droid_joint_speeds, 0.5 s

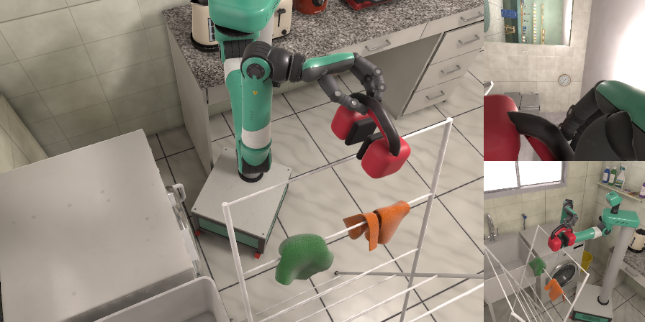R joints -29 73 114 73 -95 -50, 404 453 1646, 34 86 -38, -78 48 40, 16, tips 22 38 153, 34 73 154, 8 77 154. Camera 1067 404 2288, -52 -20 -83, -37 93 0

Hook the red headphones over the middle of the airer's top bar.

[-0.01, -0.14, 0.14, -0.07, -0.04, 0.00, 0.99, 0.000, 0.000, 0.000, 0.000, 0.000, 0.000, 0.000, 0.000, 0.000]
